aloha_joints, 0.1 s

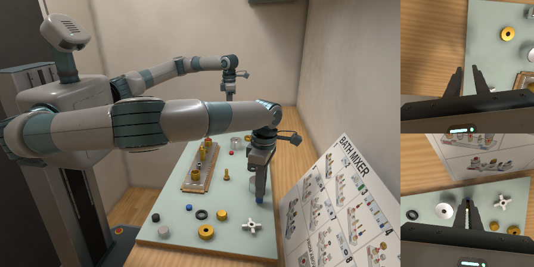R joints 104 14 -111 70 -71 78 -114, 720 -74 66, 0 0 -100, -26 -97 0, 7. L joints 105 71 -97 102 96 -96 46, 544 494 113, 0 0 -100, 26 -97 0, 29. Torso joints 600. Base. Camera 713 -698 556, -25 87 -42, 97 25 -5
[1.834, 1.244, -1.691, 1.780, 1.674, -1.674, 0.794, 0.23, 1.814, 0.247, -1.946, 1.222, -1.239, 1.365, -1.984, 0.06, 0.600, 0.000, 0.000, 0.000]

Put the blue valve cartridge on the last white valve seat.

[1.835, 1.245, -1.691, 1.780, 1.675, -1.675, 0.795, 0.23, 1.883, 0.259, -1.943, 1.275, -1.197, 1.393, -1.954, 0.00, 0.599, 0.000, 0.000, 0.000]
